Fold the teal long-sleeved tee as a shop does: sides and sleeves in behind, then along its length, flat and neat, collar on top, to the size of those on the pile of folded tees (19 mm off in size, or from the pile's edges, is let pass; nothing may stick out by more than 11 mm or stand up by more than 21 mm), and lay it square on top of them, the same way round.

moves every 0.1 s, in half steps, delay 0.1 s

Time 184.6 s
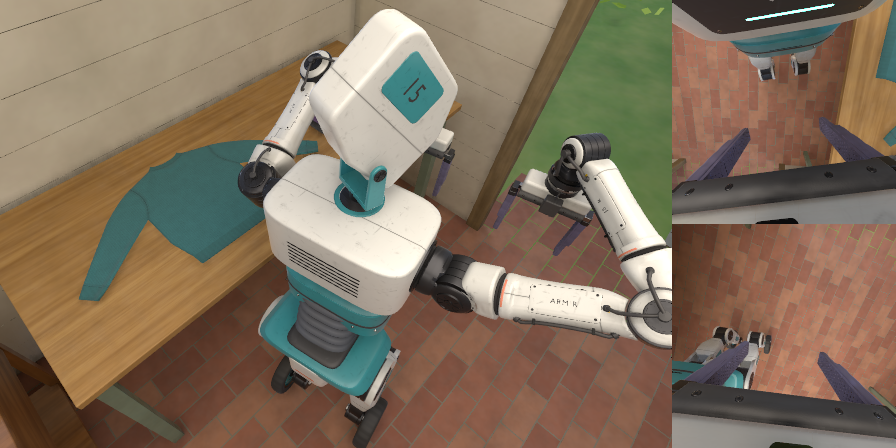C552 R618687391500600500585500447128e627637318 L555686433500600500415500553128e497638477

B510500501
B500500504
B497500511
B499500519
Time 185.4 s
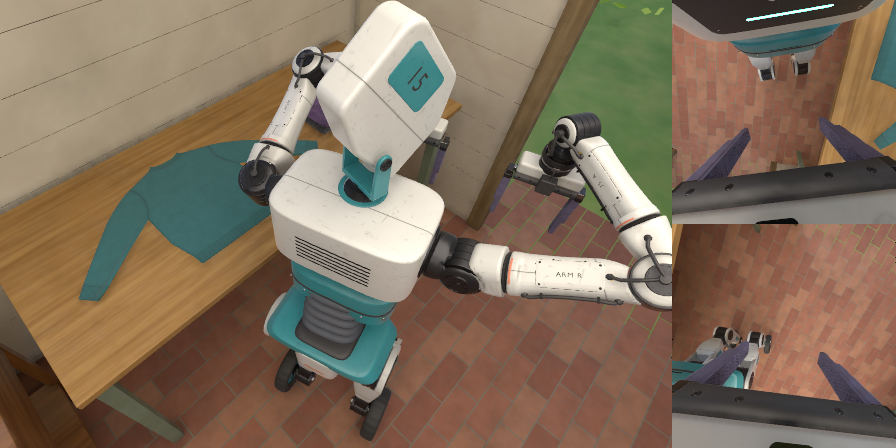C552 R616687403500600500590500456128e633636330 L550686439500600500410500544128e490638477

B500500552
R500500500 B500500557
R500500502 B500500562
B500500567
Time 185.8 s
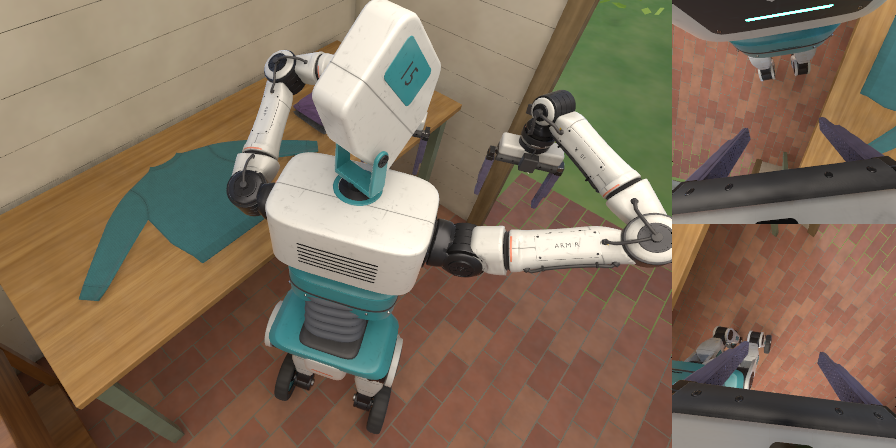C552 R609687423500600500596500473128e639636356 L537686445500600500404500526128e468638471

B500500571
B500500575
L498500500 B500500577
B500500579
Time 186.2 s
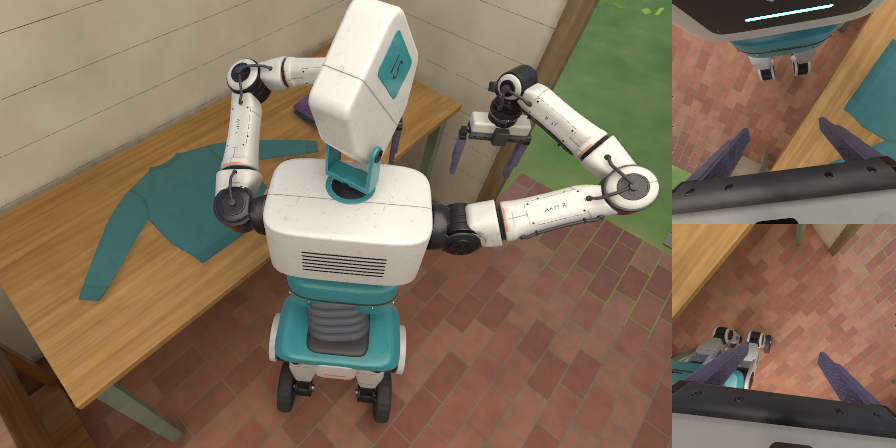C552 R595687444500600500600500496128e640636386 L519686450500600500400500503128e447638459

B500500581
B500500582
B500500581
B500500580
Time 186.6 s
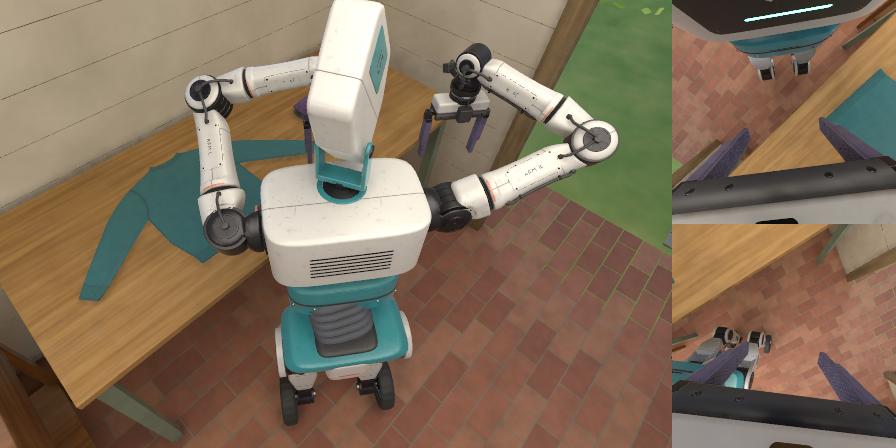C552 R574687463500600500598500521128e632636419 L500686450500600500402500478128e428638441

B500500580
B500500578
B500500575
B500500572
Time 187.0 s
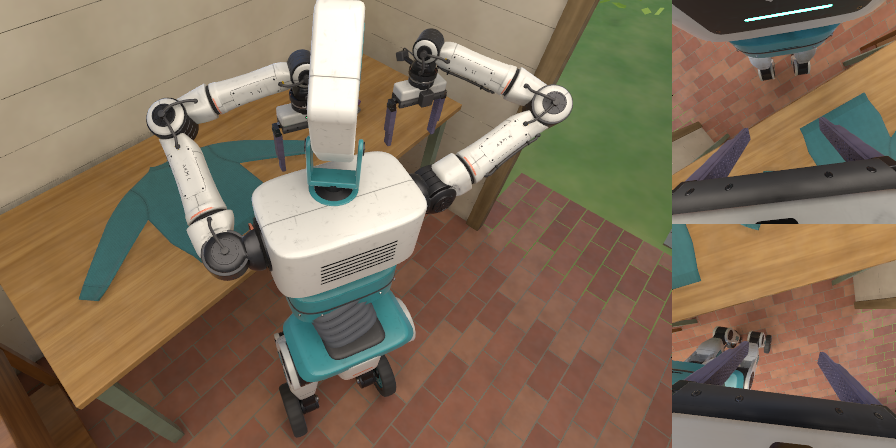C552 R551687476500600500590500544128e618636447 L482686445500600500410500456128e414638419

B500500568
B500500563
B500500559
B500500554
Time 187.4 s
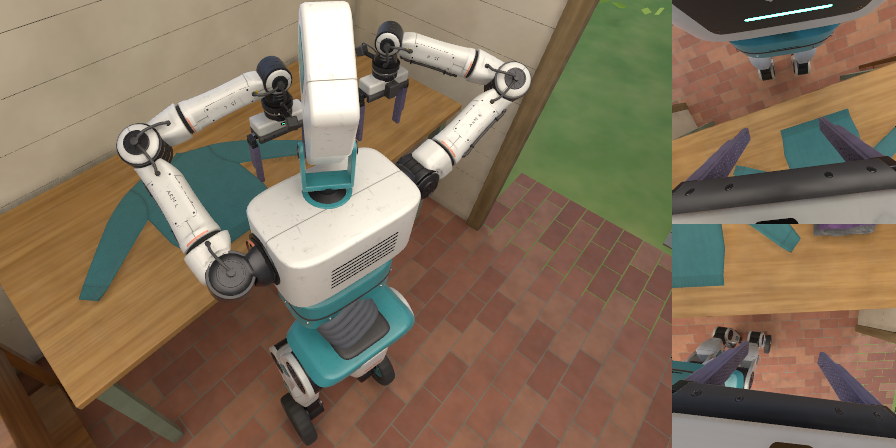C552 R530687482500600500579500561128e601636467 L468686438500600500421500439128e407638399

B500500547
L502500502 B500500541
R502500500 B500500535
B500500528
